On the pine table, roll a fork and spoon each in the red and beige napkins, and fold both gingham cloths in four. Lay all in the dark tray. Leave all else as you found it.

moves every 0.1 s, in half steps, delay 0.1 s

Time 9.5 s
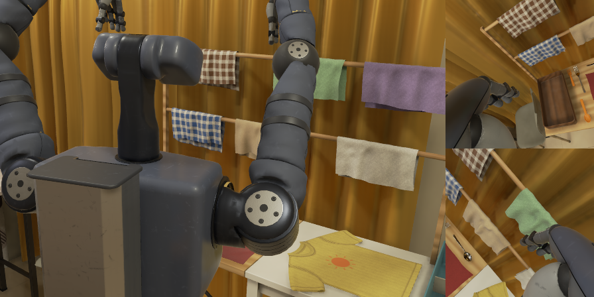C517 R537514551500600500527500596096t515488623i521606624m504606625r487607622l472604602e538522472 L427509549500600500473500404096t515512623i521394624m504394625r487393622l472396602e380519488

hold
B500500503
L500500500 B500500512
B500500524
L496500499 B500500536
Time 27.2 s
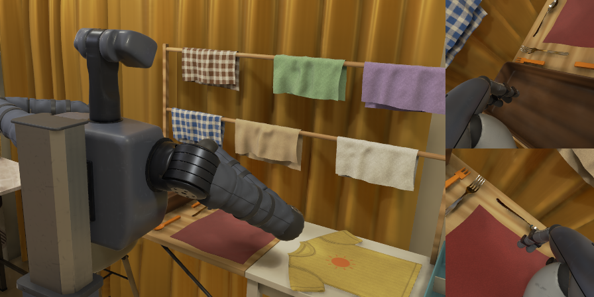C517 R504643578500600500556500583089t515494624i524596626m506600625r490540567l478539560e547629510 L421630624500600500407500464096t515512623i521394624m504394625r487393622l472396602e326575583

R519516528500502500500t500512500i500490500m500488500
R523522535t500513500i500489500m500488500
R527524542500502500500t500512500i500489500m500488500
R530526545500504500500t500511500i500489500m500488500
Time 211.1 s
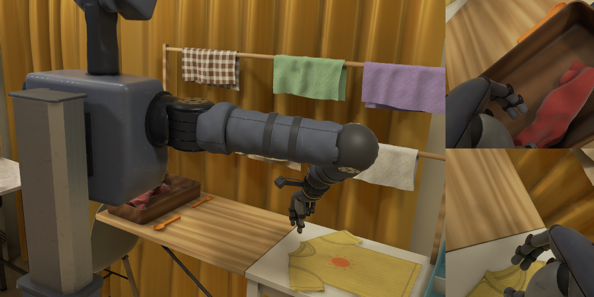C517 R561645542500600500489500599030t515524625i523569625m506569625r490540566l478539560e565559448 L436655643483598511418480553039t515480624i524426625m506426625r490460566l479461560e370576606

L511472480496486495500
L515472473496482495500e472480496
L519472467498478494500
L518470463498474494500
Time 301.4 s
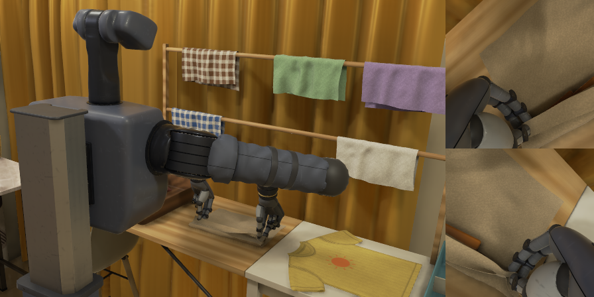C517 R537666565478590462546544577000t515543622i523557624m506556624r490543556l478542551e567589492 L488666595478590462454456423000t516457622i524442625m506444624r490457556l478458551e406608601

R508490514 L508490514
R510492514 L508494512
R510496514 L510498512498500501500
R508502514499502502500 L510502512496500501500
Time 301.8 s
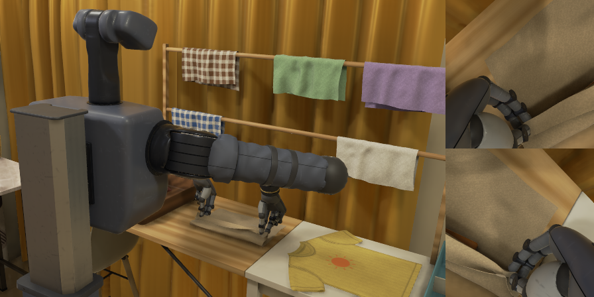C517 R539664568478590462546544577000t515543622i523557624m506556624r490543556l478542551e566589493 L489664598478590462454456423000t516457622i524442625m506444624r490457556l478458551e407606601

R508508514497500503500 L508506512497500503500
R508510514495500504500 L508510512497500503500
R508510512495500504500 L508512512494500502500
R507510510496500501500 L505510511494500502500
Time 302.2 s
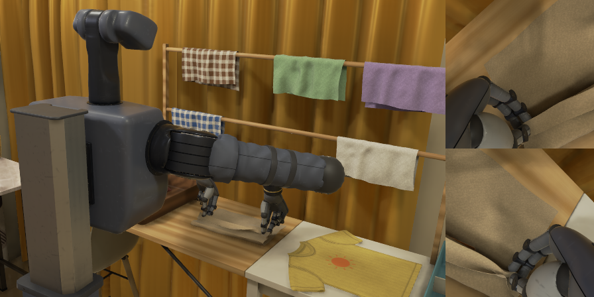C517 R541665571476588459545547575000t515543622i523557624m506556624r490543556l478542551e565590497 L491666600476588459455453424000t516457622i524442625m506444624r490457556l478458551e410606600

R505508509496500501500 L504508507497500503500
R504506505 L504504505
hold
R500502500500500500500
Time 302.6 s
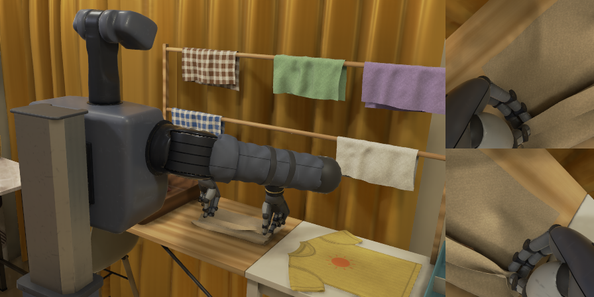C517 R542667572475587457545549574000t515543622i523557624m506556624r490543556l478542551e564591499 L492667602475587457456450425000t516457622i524442625m506444624r490457556l478458551e413606599

R500500500 L500500500
L500502500498500501500
hold
hold
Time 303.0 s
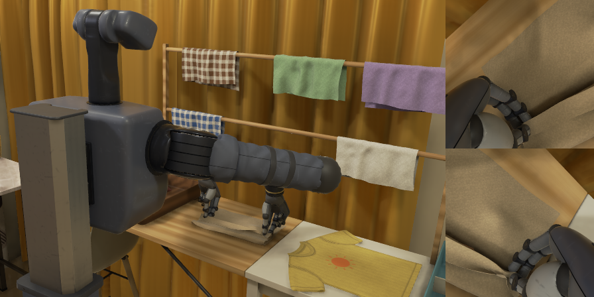C517 R542667572475587457545550574000t515543622i523557624m506556624r490543556l478542551e564591499 L492667602474586457456450426000t516457622i524442625m506444624r490457556l478458551e413606599

hold
hold
R501500504 L501498504m500507497
R504500505t501507497i499496498m500497498r500499502l500499501 L502500506t500493497i499505498m500503498r500501502l500501501
R503500503t500495501i500503500m500504500r500499503l501499503 L504500505t499505501i500498500m500496500r500502506l501501503
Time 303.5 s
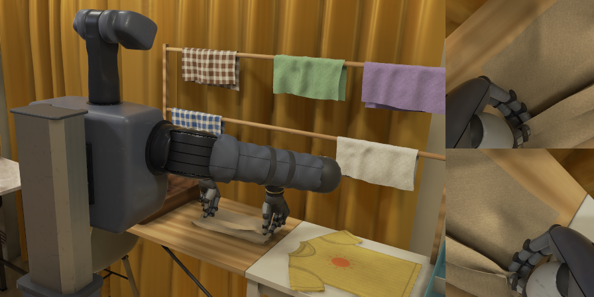C517 R542667573475587457545549574000t515543622i523557624m506556624r490543556l478542551e564591500 L492667602474586457456450426000t516457622i524442625m506444624r490457556l478458551e413606599

Rt500486502i501508501m500509501r500497508l501497506 Lt499514502i500493501m500492501r500501506l501503506
Rt500484503i501509501m500510502r500498505l501498507 L500498500t499516503i500492501m500491502r500502508l501502507
Ri501506501r500499503 Lr500501505
Rt500495501m500502501r500500502 Lt500505500i500498500m500498500l500500503
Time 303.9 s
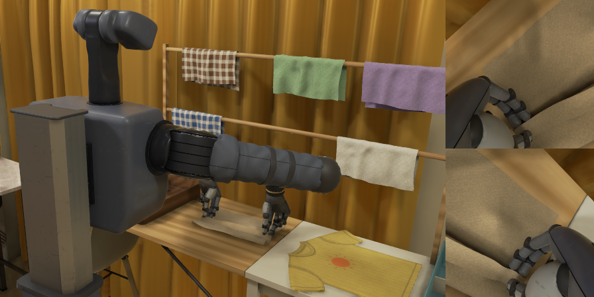C517 R543667573475587457545549574015t515533624i524563625m506563625r490540562l479539557e564591500 L493667603474586457456450426016t515467624i524437625m506437625r490459562l479461556e413606599

Rt500499500l500500501 Lt500501500r500500501
R501496502r500500502l500500501 L501498502r500500501l500500501
R504492505r500500502 L502494506502500499500
R505486509502500499500 L503488510504500499500
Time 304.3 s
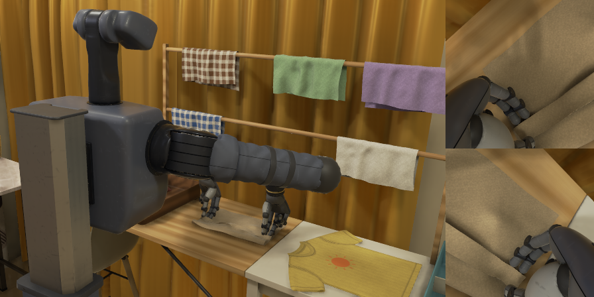C517 R543667573475587457545549574022t515528624i524565625m506565626r490540564l479539559e564591500 L493667603474586457456450426023t515472624i524435625m506435625r490460566l479461559e413606599

R505482509504500499500e503484503 L502486512503500497500
R507480510503500497500e503482503 L500482515503500497500
R507478510505500496500e502492499 L500480515505500496500
R505480509505500496500 L500480513505500496500
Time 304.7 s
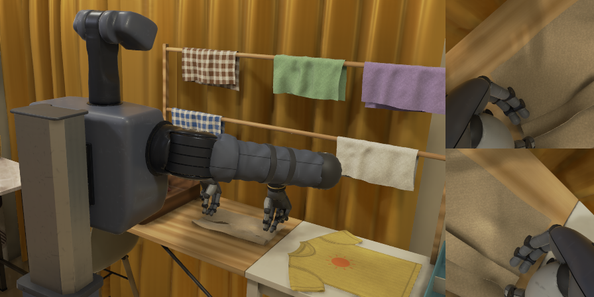C517 R544663575476588459545547575022t515528624i524565625m506565626r490540565l479539560e565588501 L493664606476588459455452425023t515472624i524435625m506435625r490460566l479461560e413605600

R503484503505500496500t500497500i500503500m500504500 L495482510506500498500t500503500i500496500m500496500
R497484503507500496500t500489500i500512500m500512500 L488480508507504496500e483484513
R490486501509500495500t500487500i500514500m500514500 L480480508509508495500t500503500
R484488501509500495500 L468480512510516493500
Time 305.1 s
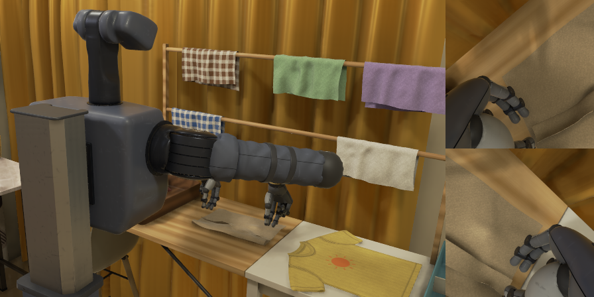C517 R545660577479590463547543577029t515525624i524569625m506569626r490540566l479539560e565587499 L492660608478590463453457423027t515474624i524432625m506432625r490460566l479461560e410602602

R477488501510500493500 L458480515512522490500
R470488503514500492500 L453478516513526488500
R465488502514500492500 L448478516515532487500
R463490501514500492500 L446480514513534488500
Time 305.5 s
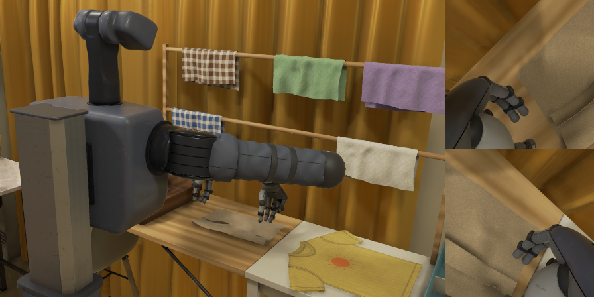C517 R540657578483594472549533581050t515515624i524580625m506580626r490540566l479539560e566587497 L484655612480595476438468428030t515475624i524431625m506431625r490460566l479461560e397600605

R461494501514500492500 L445482512511532486500
R461496503512500492500 L449484511511530486500
R461498503513500494500 L454486508509526487500
R461500503513500494500e495506512 L459488502507524488500
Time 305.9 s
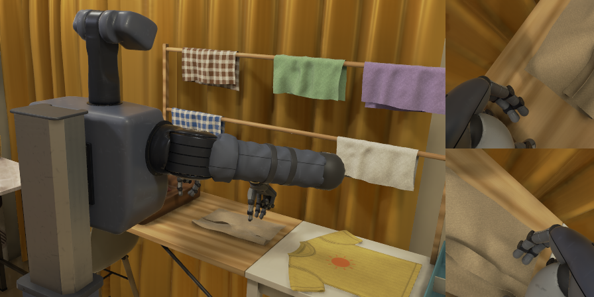C517 R532656579490598482551521584050t515515624i524580625m506580626r490540566l479539560e565588498 L472651615485598490420482443030t515475624i524431625m506431625r490460566l479461560e379599606

R461502503512500492500e493506519 L460492498505522490500
R456504505512500492500 L459492496503522491500
R451508504513500494500 L458492492503522489500
R453508504510500493500 L462494491503520491500
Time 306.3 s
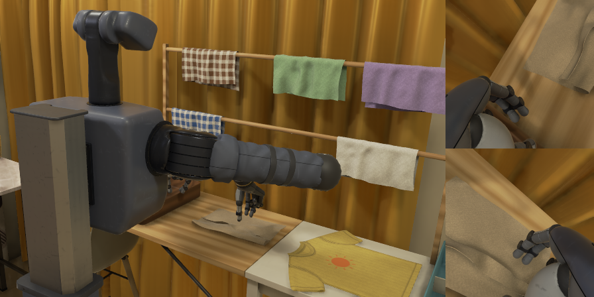C517 R523656580495600492551510585050t515515624i524580625m506580626r490540566l479539560e564590501 L464649615493600497410492458030t515475624i524431625m506431625r490460566l479461560e364597604

R457508504508500493500 L465496490504516493500e452484485
R468506504507500496500 L474496491502512493500
R479506500505500496500 L484498494501508496500
R490504501 L493500496499504498500
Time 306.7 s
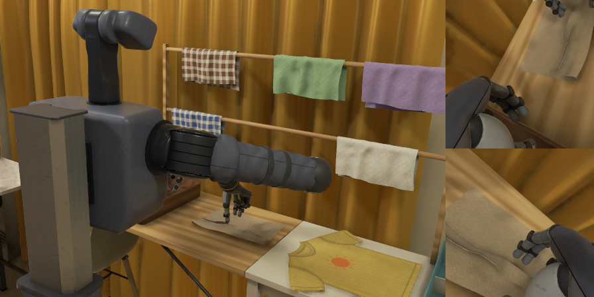C517 R514658581500600499552501586050t515515624i524580625m506580626r490540566l479539560e561594507 L456648613499600500405499470030t515475624i524431625m506431625r490460566l479461560e354595600

R496500501
hold
hold
R500504500
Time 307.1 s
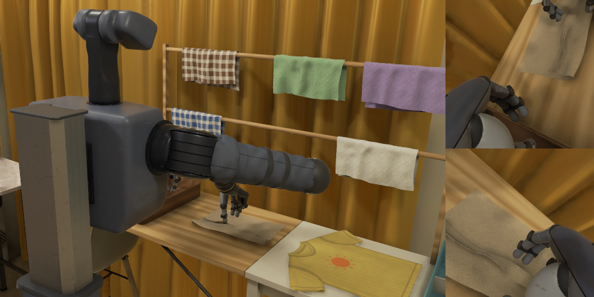C517 R513658581501600500552500586050t515515624i524580625m506580626r490540566l479539560e560595508 L455648613500600500404500472030t515475624i524431625m506431625r490460566l479461560e352595600

R500510500500498500500
R501518498502498499500
R501524498502498499500
R501530498502498499500
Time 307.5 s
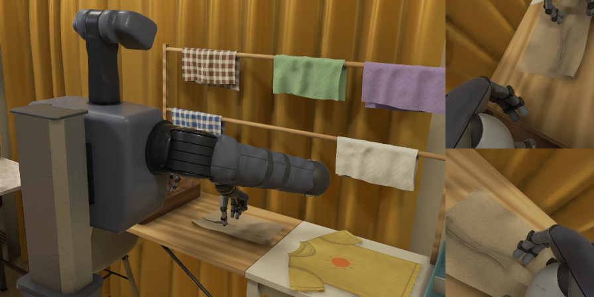C517 R513661581501600500551499586050t515515624i524580625m506580626r490540566l479539560e560596507 L455648613500600500404500472030t515475624i524431625m506431625r490460566l479461560e352595600

R502530499502496499500
R502530499e498510499
R500526500502498499500e498506501
R500518500
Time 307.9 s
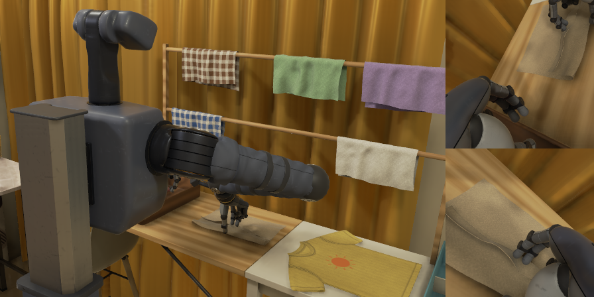C517 R513668581501600501549498587050t515515624i524580625m506580626r490540566l479539560e560599506 L455648613500600500404500472030t515475624i524431625m506431625r490460566l479461560e352595600

R499512498
R499506498
hold
hold
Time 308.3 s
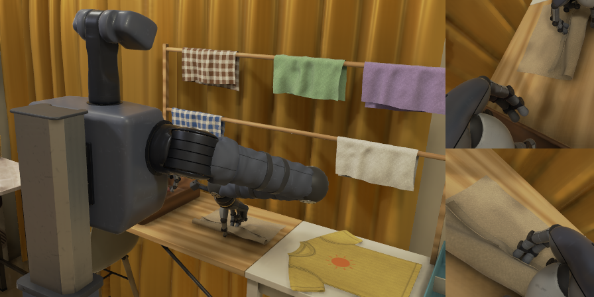C517 R513670581501600502549498587050t515515624i524580625m506580626r490540566l479539560e559600506 L455648613500600500404500472030t515475624i524431625m506431625r490460566l479461560e352595600

Rt500504500i499496500m500495500
Rt500505500i499498500m500497500
Rt500503500i500497500m500497500
Rt500504500i500498500m500498500
Rt500508499i500495500m500495499r500500498l501500498
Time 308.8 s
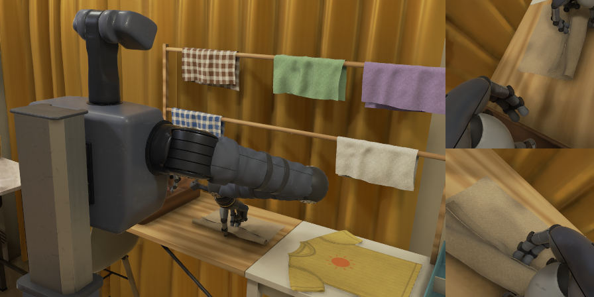C517 R513670581501600502549497587043t515519624i523577625m506577626r490540566l479539560e559600506 L455648613500600500404500472030t515475624i524431625m506431625r490460566l479461560e352595600

Rt500503500i500495500m500495500r500500501l501500500
Rt500503500i500497500m500497500r500500501
Rt500508499i500495499m500495499r500500499l500501499
Rt501514497i499493499m500492498r500500497l500500497
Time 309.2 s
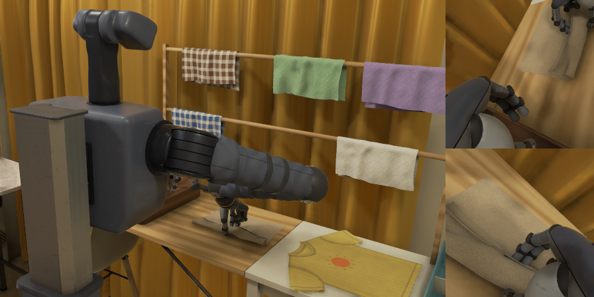C517 R513670581501600502549498587036t515522624i524573626m506574626r490540566l479539559e559600506 L455648613500600500404500472030t515475624i524431625m506431625r490460566l479461560e352595600

Rt501514497
Rt501512497i499493499m500493498r500500497l501500497
Rt501512497m500493498r500500497
Rl501501498
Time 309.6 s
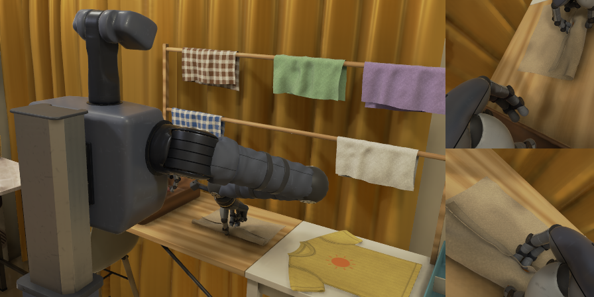C517 R513670581501600502549498587030t515526624i523571625m506571625r491540562l479539556e559600506 L455648613500600500404500472030t515475624i524431625m506431625r490460566l479461560e352595600

Rm500492498r499500497l500500498
Rl500500498
hold
Rt501513497i500493498r500501498l500501498
hold
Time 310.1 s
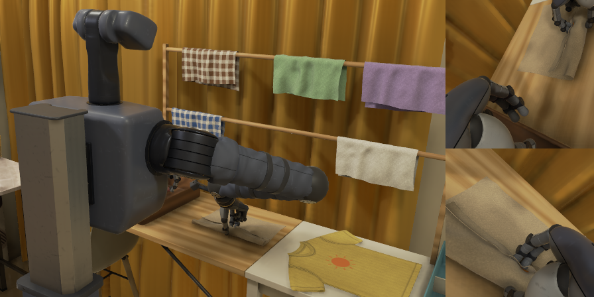C517 R513670581501600502549498587030t515526624i523571625m507571625r490540559l479540553e559600506 L455648613500600500404500472030t515475624i524431625m506431625r490460566l479461560e352595600

hold
Ri499493499r500501499l500501499
hold
hold
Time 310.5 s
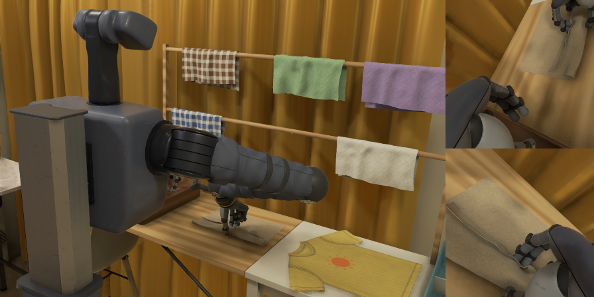C517 R513670581501600502549498587030t515525624i524570625m507571625r490541557l479541552e559600506 L455648613500600500404500472030t515475624i524431625m506431625r490460566l479461560e352595600

R500498500r500501499
R500496500498500501500
R499492498496500501500
R499490498493500504500
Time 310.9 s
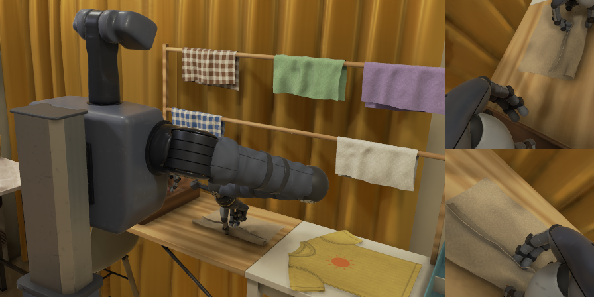C517 R513669581501600502549498587028t515527624i523569625m507570625r490542556l478541551e559600506 L455648613500600500404500472030t515475624i524431625m506431625r490460566l479461560e352595600

R499490498491500505500t501506499i500497499m500496499
R497488497491500505500t500500501i500499500r500500502l500500501
R497484497491500505500t500499501m500498500r500500503l501499502
R497484497491500505500t500500501i500499500m500498500r500499503l501499503
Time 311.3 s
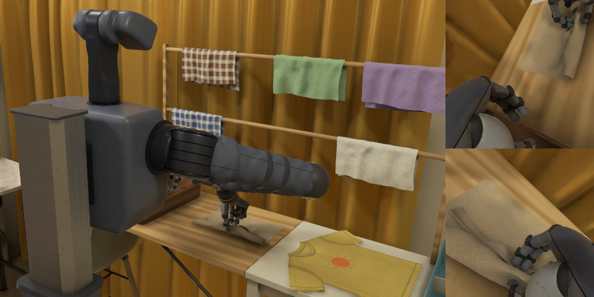C517 R513666580498600496549504587016t516534622i523565624m507566624r490542556l478541551e560598507 L455648613500600500404500472030t515475624i524431625m506431625r490460566l479461560e352595600

R499484496491500505500t500503499i500497500m500498500
R496484495490500507500t500505499i500496500m500497500l500500501
R493484492486500508500t499499501i501500501m500499501r500499507l500499506
R493484490482502510500t499499502i501498501m500498502
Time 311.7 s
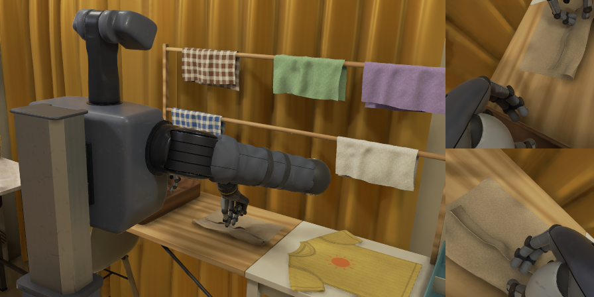C517 R512663579494599489548513587012t516536623i523563625m507563624r490541559l479540554e560595508 L455648613500600500404500472030t515475624i524431625m506431625r490460566l479461560e352595600

R493484490484502509500i500497501m500497501
Rt500502500i500495500m500496500
Rt500505500i500494500m500494500
Ri500494500m500495500
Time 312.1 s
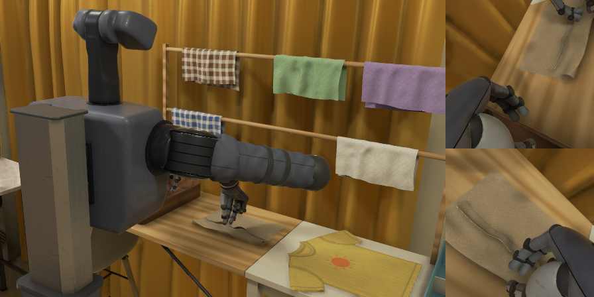C517 R510660577488597479548524584010t515535624i524560626m507560625r490540566l479539560e560593509 L455648613500600500404500472030t515475624i524431625m506431625r490460566l479461560e352595600

Ri500494500m500495500
Rt500495500i500504500m500505500 Lt500498500m500499500
R506498500502500499500t500487500i500513500m500513500 L506500500500496500500t500499500i500501500m500501500
R515496502 L515502502500492500500
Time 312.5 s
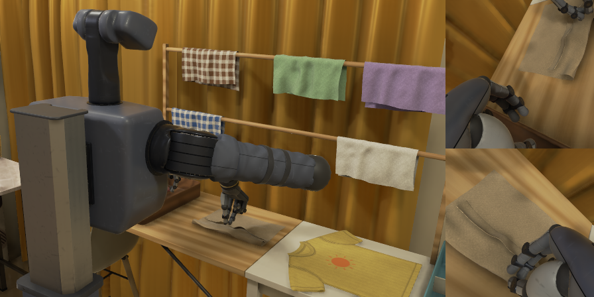C517 R510660577488597479548524584001t515538624i524554626m507555625r490540566l479539560e560593509 L455648613500600500404500472030t515475624i524431625m506431625r490460566l479461560e352595600

R528494502503500497500 L526504503500488500500
R541494504505502496500 L537504504500484500500i500501500
R548492506507502496500 L543504504500478500500
R552492507509502495500 L549506504500476500500
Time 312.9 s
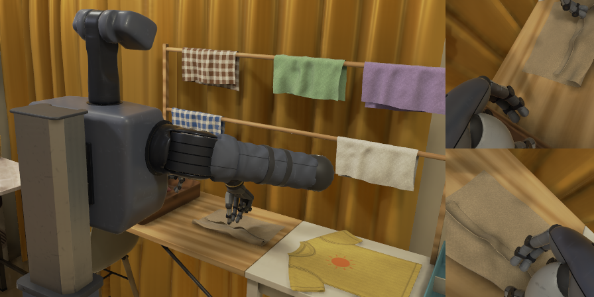C517 R516659577490598481549521585026t515526624i524567626m507568625r490540566l479539560e562592505 L461649614500600500407500463028t515474624i524432625m506432625r490460566l479461560e358597601

R553492509509502495500 L552508505502474499500
R553494511509500495500 L554510507502474499500
R550494512507500496500 L552510505500476500500
R544496514507502496500 L548510506500478500500
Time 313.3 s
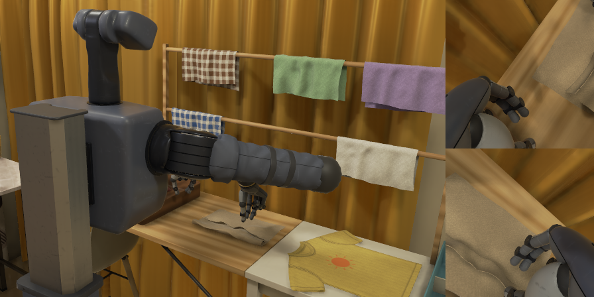C517 R528657580493599488550514585027t515526624i524567626m507568625r490540566l479539560e565590499 L472650615500600500416500446027t515474624i524432625m506432625r490460566l479461560e370602604

R538500516507500496500 L545510509500480500500
R536504516505500496500e503494495 L545512509502480499500
R535506519506500498500e501496498 L549516510502480499500
R536508523506500498500 L551520510500480500500
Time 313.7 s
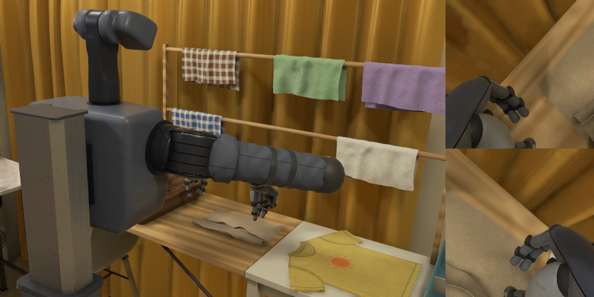C517 R537657583496600492551509586027t515526624i524567626m507568625r490540566l479539560e565589496 L483653617500600500426500433027t515474624i524432625m506432625r490460566l479461560e383606604

R538512522505500496500 L552522512500480500500
R536512523505500496500 L550522512502480499500e562506492
R532514522505500496500 L547522511502482499500
R529514520505500496500 L545520511502482499500
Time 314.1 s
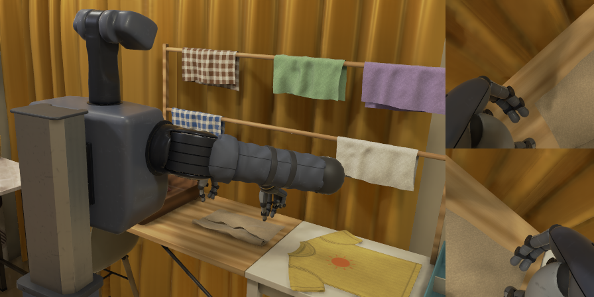C517 R545659589498600496551504586027t515526624i524567626m507568625r490540566l479539560e565590497 L494658619500600500437500422027t515474624i524432625m506432625r490460566l479461560e397608602

R527512519 L538518509500484500500
R521510515504500499500 L532514509500488500500
R514506511 L523510506500492500500
R509502508 L514506504502494499500
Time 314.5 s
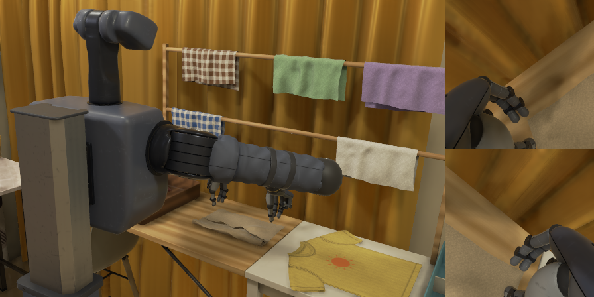C517 R551662593499600499551501586027t515526624i524567626m507568625r490540566l479539560e565592498 L503662622500600499447500415027t515474624i524432625m506432625r490460566l479461560e408610599

hold
R500500500
hold
hold
R500504500 L499504498
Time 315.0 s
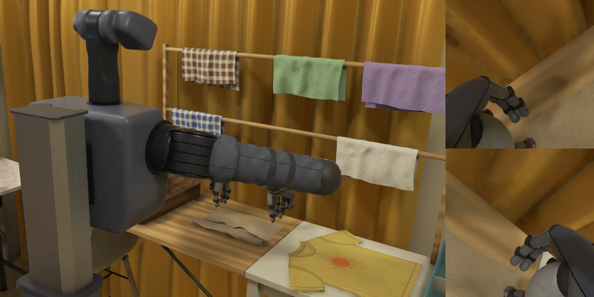C517 R553663594500600500551501586027t515526624i524567626m507568625r490540566l479539560e564592498 L505663622500600500449500414027t515474624i524432625m506432625r490460566l479461560e411610598

R499508498502500499500 L499508498
R499512496 L499512498
R499514496 L499514496
R499518496 L499518496
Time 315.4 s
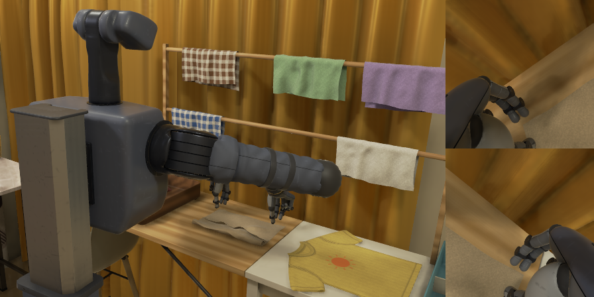C517 R552664594500600500551500586027t515526624i524567626m507568625r490540566l479539560e564593498 L505664622500600500449500414027t515474624i524432625m506432625r490460566l479461560e411611597

R499520496501500498500e499502502 L499520496502500499500
R499518496 L499518496
R497514497 L499516496
R499512496 L497512497
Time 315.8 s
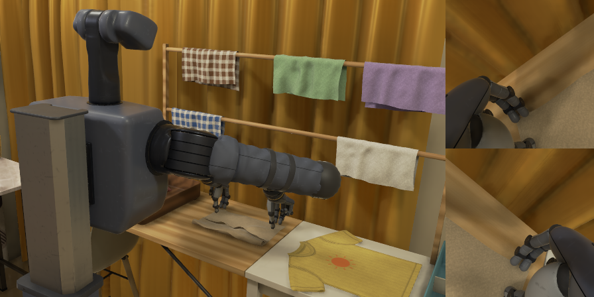C517 R552669593501600501551499586027t515526624i524567626m507568625r490540566l479539560e564594498 L504668621500600501449501414027t515474624i524432625m506432625r490460566l479461560e410613596

R499508498 L498508499
R499506498
L500506500
Ri500500499
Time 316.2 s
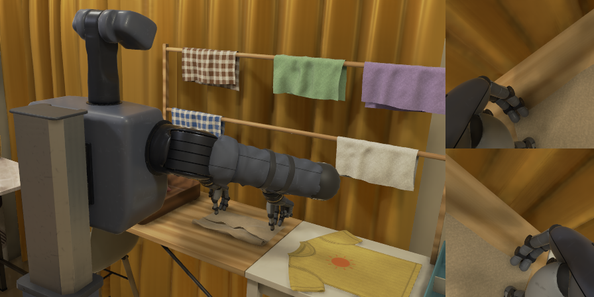C517 R552670592501600501551498586026t515526624i524568626m507568625r490540566l479539560e564595498 L504670621501600501449501414027t515474624i524432625m506432625r490460566l479461560e410614596

hold
Ri500499499 L498506501502500499500t500499500i500502500m500502500
Rt501507499i499495500m500496499r500500499l500500499 Lt501493498i500503499m500503499r500500499l500500499
Rt501515496i499492498m499493497r500500497l500500497 Lt502485496i499507498m500506498r500500497l500500497
Rt502521493i499489497m499490496l501500497 Lt502479494i499509498m499509497l501500497
